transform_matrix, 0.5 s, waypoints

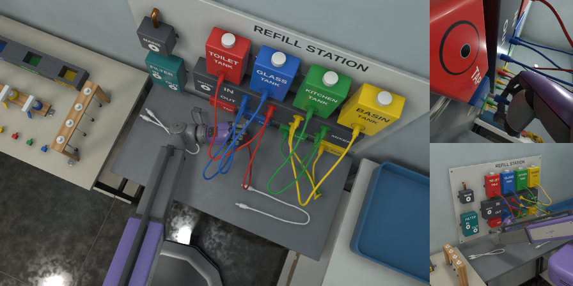R 729 -197 892, 23 -91 -35, -6 -37 93, 0, tips 17 36 104, 19 58 104, 7 32 70, -8 28 65, -16 31 56. Base. Camera 377 -174 2017, 25 6 -97, 23 -97 -1
matrix: 0.971 -0.061 0.231 0.729 0.193 -0.370 -0.909 -0.197 0.141 0.927 -0.347 0.892; gripper: 0.000; thumb: 0.017 0.036 0.104; index: 0.019 0.058 0.104; middle: 0.007 0.032 0.070; ring: -0.008 0.028 0.065; little: -0.016 0.031 0.056
base: 0.000 0.000 0.000

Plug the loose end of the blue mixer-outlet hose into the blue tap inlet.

matrix: 0.972 -0.062 0.227 0.732 0.189 -0.367 -0.911 -0.201 0.140 0.928 -0.345 0.892; thumb: 0.021 0.061 0.084; index: 0.025 0.035 0.082; ring: -0.009 0.028 0.063; little: -0.016 0.031 0.058
